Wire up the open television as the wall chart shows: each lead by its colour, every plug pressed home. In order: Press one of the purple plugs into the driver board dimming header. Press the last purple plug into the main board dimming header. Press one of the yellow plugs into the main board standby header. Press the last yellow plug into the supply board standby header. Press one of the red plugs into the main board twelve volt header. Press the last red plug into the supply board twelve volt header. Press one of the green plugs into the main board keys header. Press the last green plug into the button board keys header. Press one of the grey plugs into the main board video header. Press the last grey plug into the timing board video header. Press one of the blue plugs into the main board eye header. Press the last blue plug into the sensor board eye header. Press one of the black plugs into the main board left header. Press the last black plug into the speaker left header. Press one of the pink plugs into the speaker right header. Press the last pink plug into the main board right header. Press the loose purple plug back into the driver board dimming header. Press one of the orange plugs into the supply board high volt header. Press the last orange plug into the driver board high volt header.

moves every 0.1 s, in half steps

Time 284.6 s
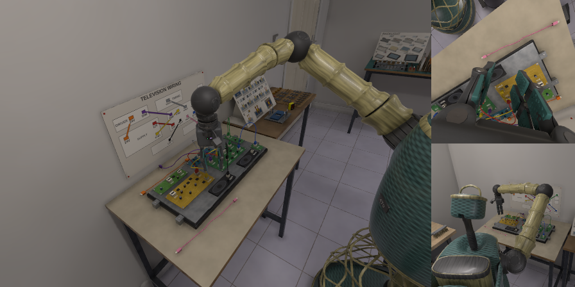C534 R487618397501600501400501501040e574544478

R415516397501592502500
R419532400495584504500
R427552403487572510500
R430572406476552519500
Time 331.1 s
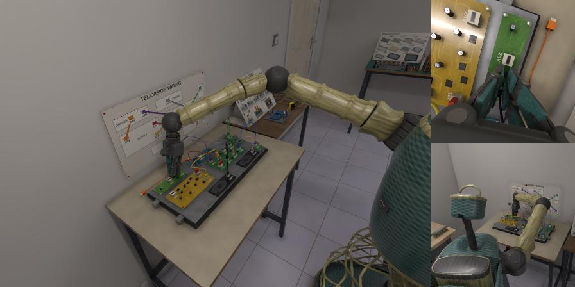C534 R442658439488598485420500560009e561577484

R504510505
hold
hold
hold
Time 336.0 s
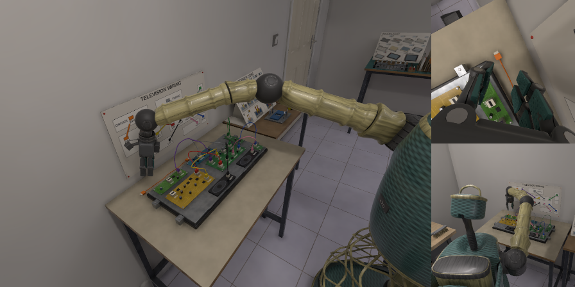C534 R417645431480598497490501599044e547576455

R536500532503564472500
R537502534498560477500e495498483
R541506548496556482500e506492508
R543510558498552486500
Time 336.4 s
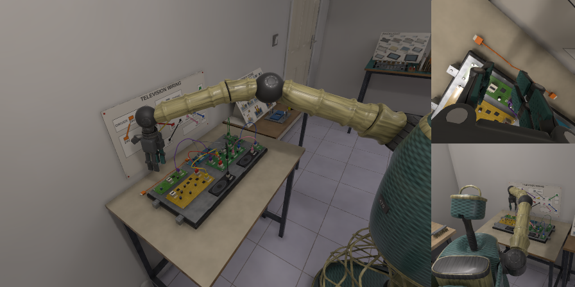C534 R425646440495600501534501594044e546574453

R540512557498546490500
R536514547497540493500
R532512534498528495500
R529512522498518496500
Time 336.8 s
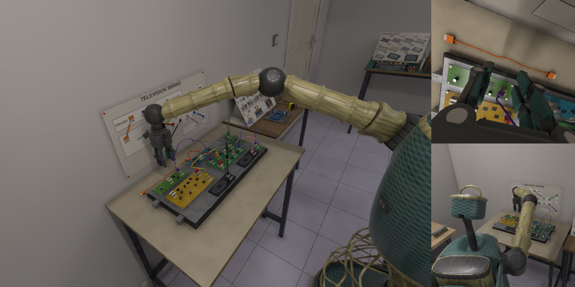C534 R433649449500600500557500582044e550572462

R527516512499510498500
R525518502
R516512497
R505502498
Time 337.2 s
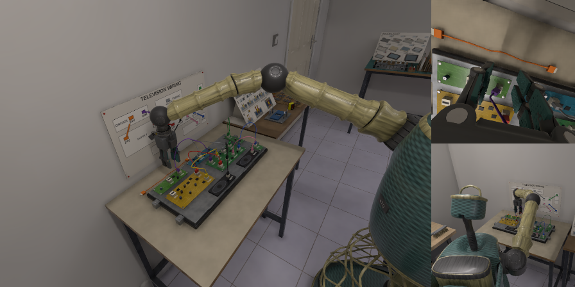C534 R437652450500600499560500580044e553569466

hold
hold
R506506493500500500503
R512514488
R516518486500500500496
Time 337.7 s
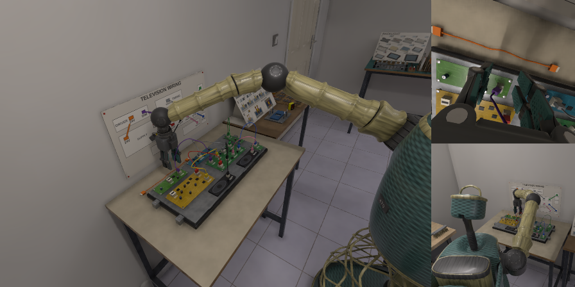C534 R438654449500600499560500580047e554569467

R515516489
R514516492
R511512495
R506506499
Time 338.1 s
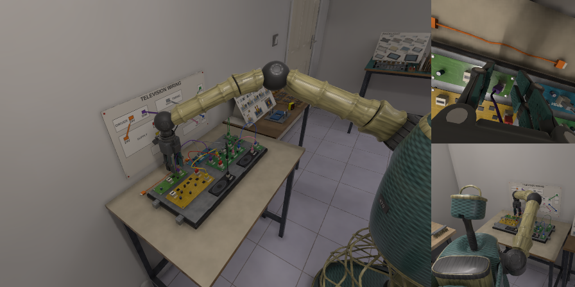C534 R441657447500600499560500580042e555568469

hold
hold
R501500497500500500488
hold
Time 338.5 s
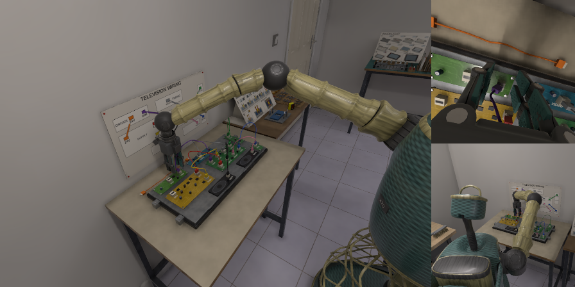C534 R441658447500600499560500580037e555568469

R500500500
R500500500
R500500500500500500490
hold
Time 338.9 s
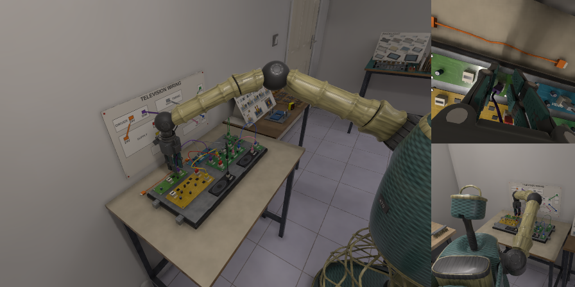C534 R441657447500600499560501580021e555568469

hold
hold
R502500499500500500480
hold
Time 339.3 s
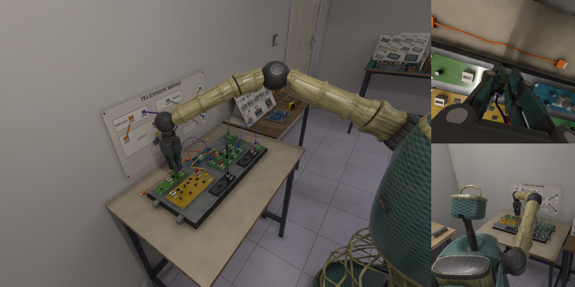C534 R441658448500600499560501580014e555568469

hold
hold
R499498498
hold
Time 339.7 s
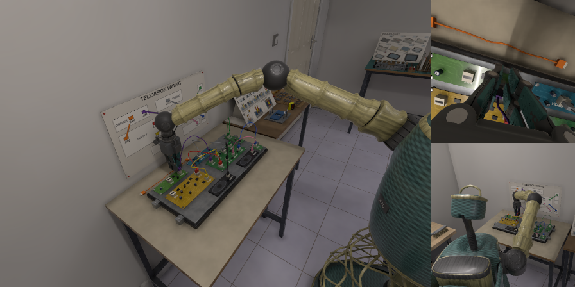C534 R441658447500600499560501580013e555568469

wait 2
R500498500
R500496500
R498496501
R496498502
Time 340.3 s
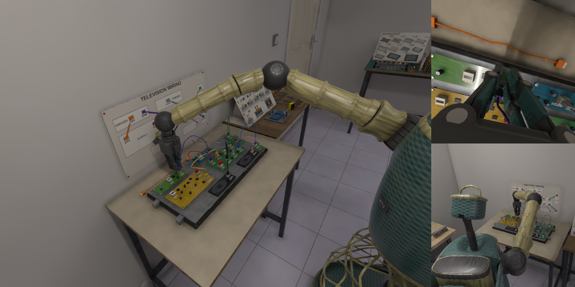C534 R441657448500600499560501580013e555568469

R498504501
R500506500
R500504500
R500504500
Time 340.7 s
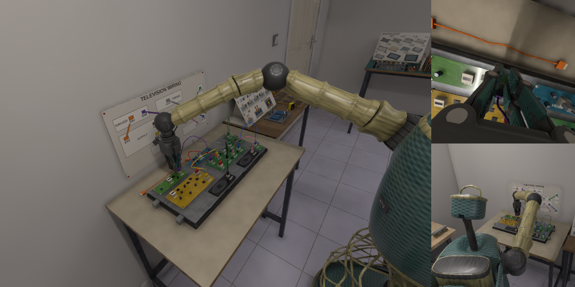C534 R441658448500600499560501580013e555569469

hold
hold
R498502501503500501507
R498504501
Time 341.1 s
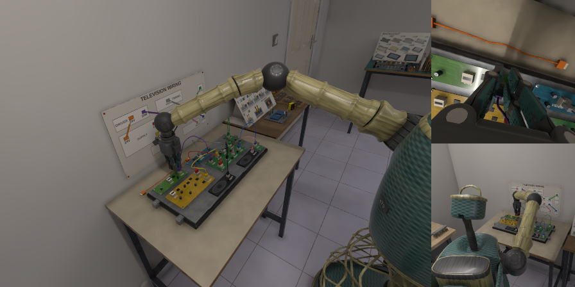C534 R441658448500600499560500580013e555569468

hold
hold
R497504503
R495504504
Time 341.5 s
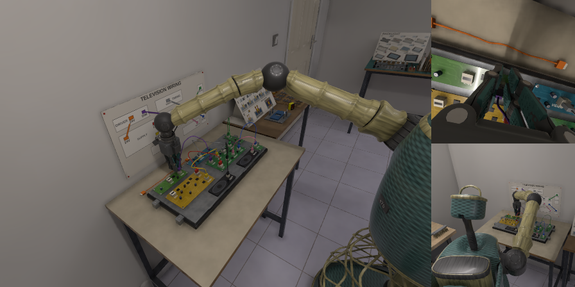C534 R441658448500600500560500580013e555569468

R495504504
R495504504
hold
hold
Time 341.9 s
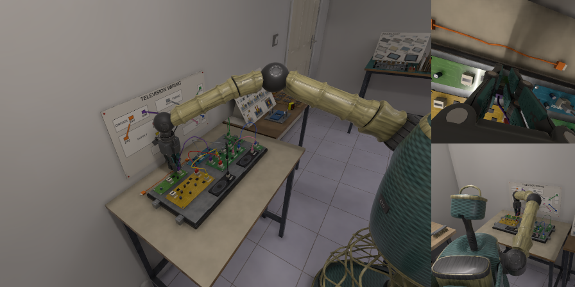C534 R440658448501600500560500580013e554570468

hold
hold
R497504503
R497504503501500502490
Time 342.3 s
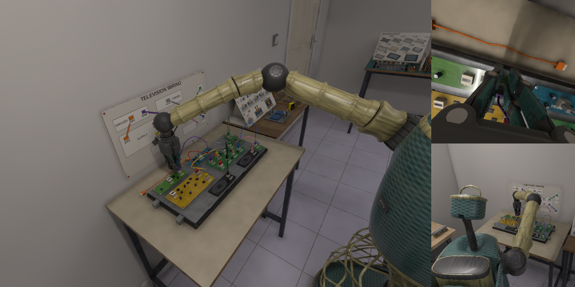C534 R440658448501600500560500580013e554570468

hold
R498504501
R498506501
hold
R501508502497500503500
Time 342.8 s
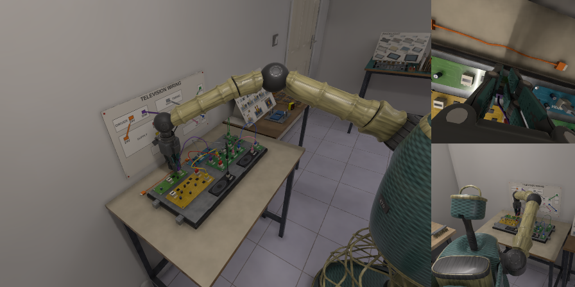C534 R440658448500600499560501580013e554570468

R501510502
R498514501502500499500
R497514497508500494500
R497516497
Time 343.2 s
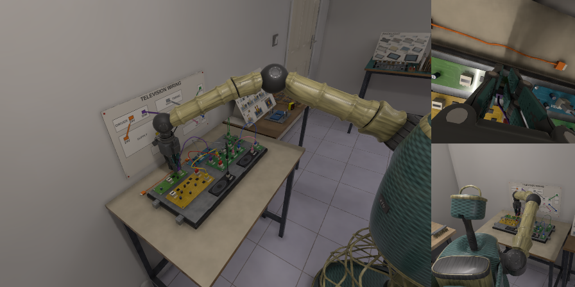C534 R440659448503600501560498580013e553571467

R499516498500500504500
R500514500
hold
hold
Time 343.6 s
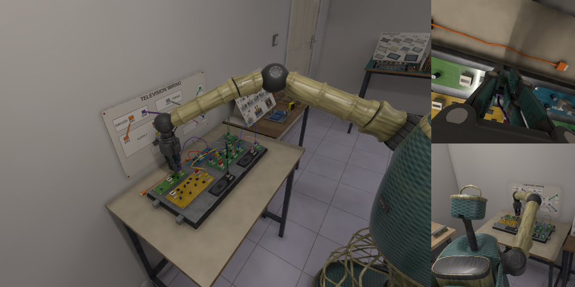C534 R441659448501600499560500580013e554570468

R497506499
R497498499
R497496499
hold
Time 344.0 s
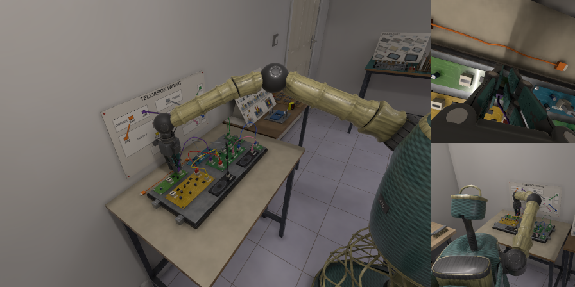C534 R440659448501600500559499580013e554570468

hold
hold
R497498499499502503510
hold
hold
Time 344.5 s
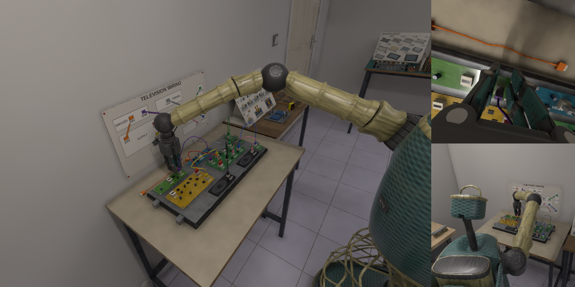C534 R440659448500600500560500580023e554570468

R502498499500500500500
R502498499500500500503
R505496498
R510492493
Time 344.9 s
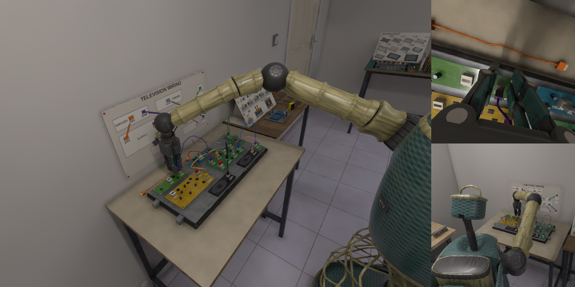C534 R441659448500600500560500580026e555569469

R508492494
hold
hold
hold
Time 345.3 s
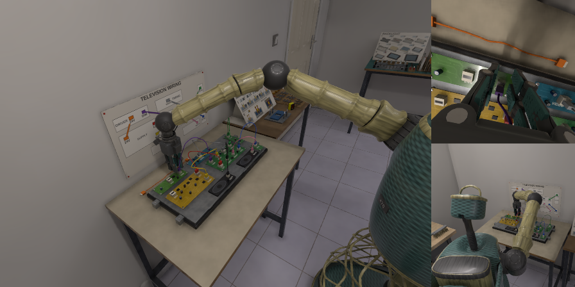C534 R442658447500600500560500580026e556568469

hold
hold
hold
hold
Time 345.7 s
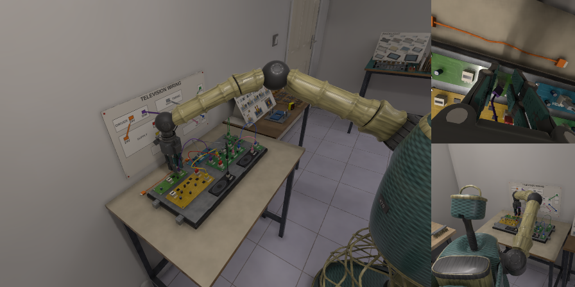C534 R442658447500600500560500580026e556568469

hold
hold
hold
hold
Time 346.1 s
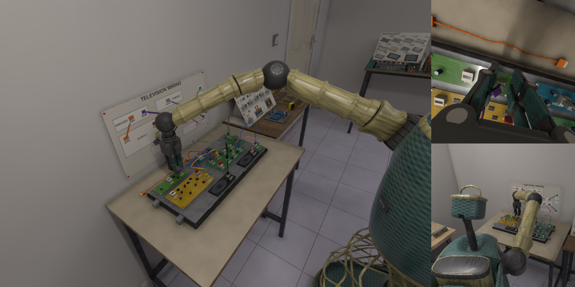C534 R442658447500600500560500580026e556568469

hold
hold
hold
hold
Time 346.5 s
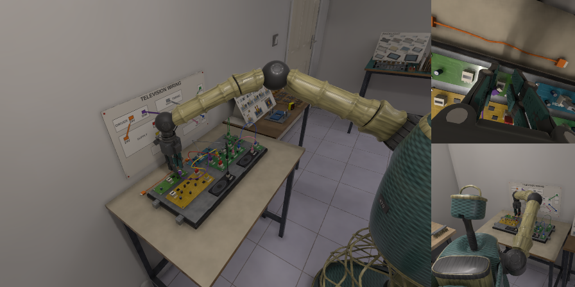C534 R442658447500600500560500580026e556568469

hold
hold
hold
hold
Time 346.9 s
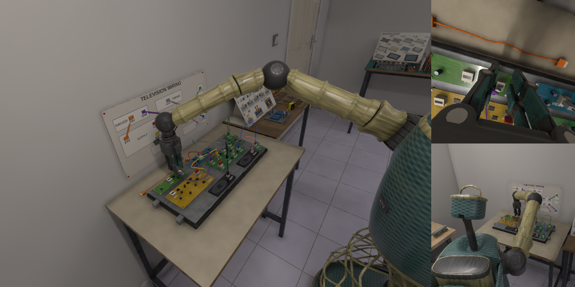C534 R442658447500600500560500580026e555568469

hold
R502488499505500507504
R502476499510500513500
R505472496511504515500
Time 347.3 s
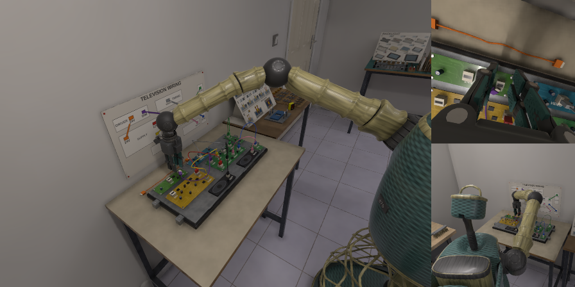C534 R442657448497600502560500580030e557564470

R507480495514508516500e519448487
R507488495518516521500
R509492492524526524500
R512492488533536529500
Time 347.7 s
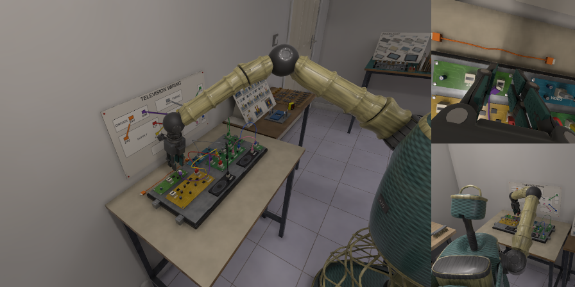C534 R443653446481597518570500572030e561551464

R512492484540540532500
R513492481546542530500e485448367
R513494481547544527500e474486387
R510498483543538523500e469508396
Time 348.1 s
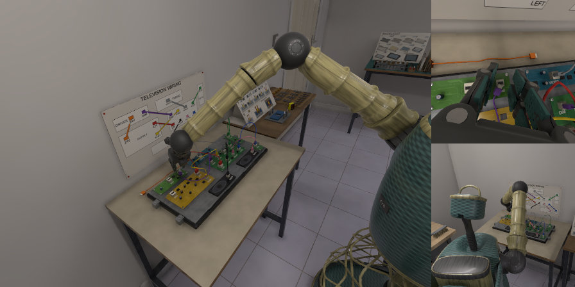C534 R446652443472580554589500546030e559540439

R506500484538530516497e470518397
R504502485532520512497
R501510488526512508500
R502518495522506506500
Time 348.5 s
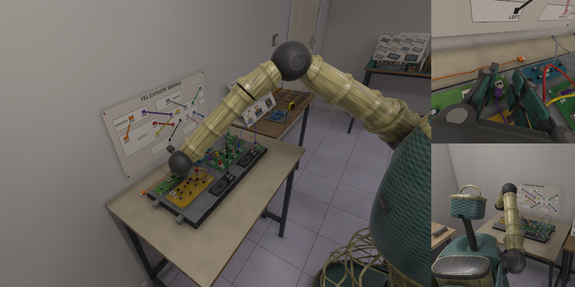C534 R447653440475562574595500531027e554544421

R502520495518502505500
R502512495512500503500
hold
R500500500
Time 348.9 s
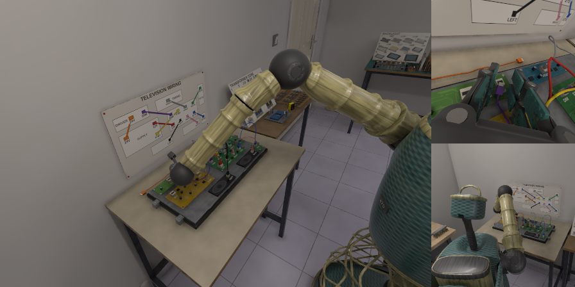C534 R448656440474554580595500531027e551547414

hold
hold
R501508502500498500500
R500518504500496500484
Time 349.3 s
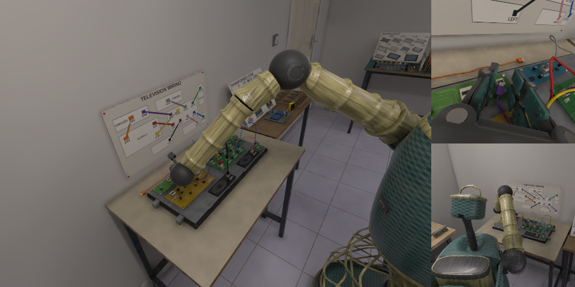C534 R448657440474554580595500532027e551547414

R500516504
hold
hold
R500498500498500501492
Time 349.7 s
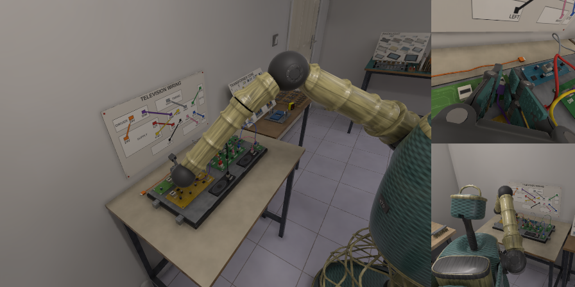C534 R448658440473555579595500532015e551548414

R501490502493500499492
R501478502485500496492
R501476502482498493500
R501482502480496494500
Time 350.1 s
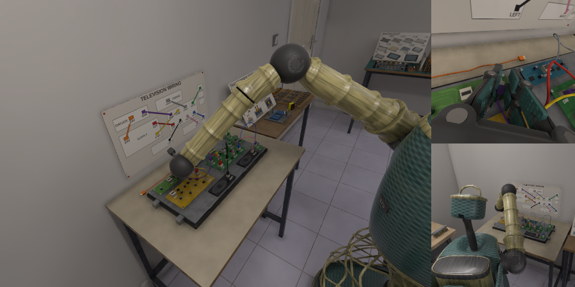C534 R448655441475564573594500533015e553545421

R502490504476488491500
R504496505470480487500
R507502506461472482500e531484604
R505504507455466476500e532500628
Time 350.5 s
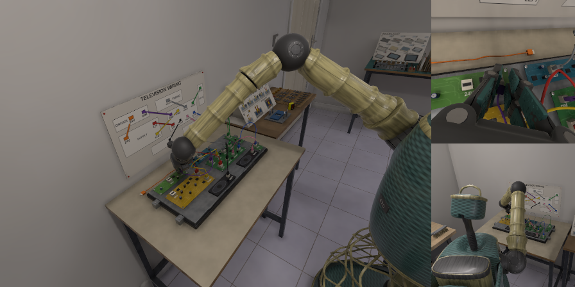C534 R449654442473582551587499549015e559540438

R502502505450462472500
R502504505450460465505
R503506503453462464500
R502508499461466465500
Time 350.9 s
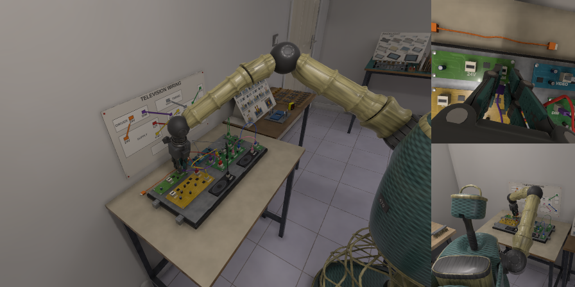C534 R449654442484597517572500569015e563551468

R501506497472472471500
R501506497480480478500
R501504497488488488500
R502502499
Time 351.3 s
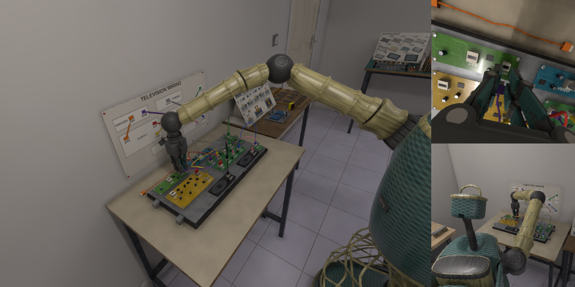C534 R449655442499600500560501580015e560563474

hold
hold
R499500498503500497508
R495506498511500491500
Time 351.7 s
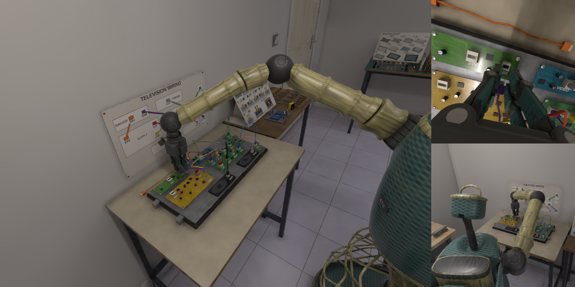C534 R449655442501600501560498580015e560563473

R489510496520500485500
R488512497523500483500
R489516500522500486500
R491516504512500493500
